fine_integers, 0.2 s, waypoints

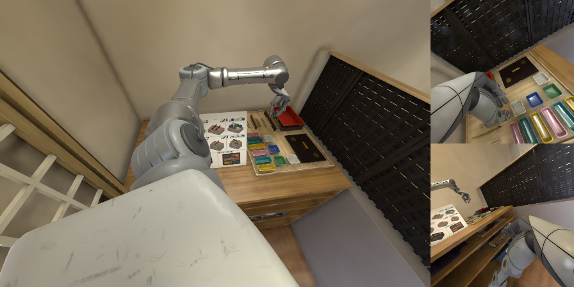R 139 -165 56, 0 85 -52, 99 8 14, 104, tips 9 -10 133, 25 112 135, 6 113 135, -11 113 131. L 638 500 233, -24 -2 -97, -95 21 23, 14, tips 16 -35 134, 26 -65 135, 7 -65 135, -11 -43 71. Base. Head 64 48. Camera 87 73 695, 29 60 -75, 90 -43 0
13883,-16518,5567,-14887,-17523,-9844,10370,876,-1000,13306,2486,11227,13491,648,11270,13534,-1136,11311,13134,63755,50040,23270,18422,-22811,-1989,1358,1602,-3534,13444,2567,-6527,13538,682,-6499,13510,-1066,-4331,7123,0,0,0,11217,8440

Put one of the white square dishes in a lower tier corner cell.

13865,-16510,5566,-14884,-17517,-9848,10370,877,-993,13308,2491,11221,13493,655,11266,13535,-1140,11305,13136,64663,46281,23221,20329,-21463,-1376,1355,1589,-3552,13438,2569,-6530,13537,680,-6495,13513,-1068,-4331,7065,-16,7,-1,11212,8438
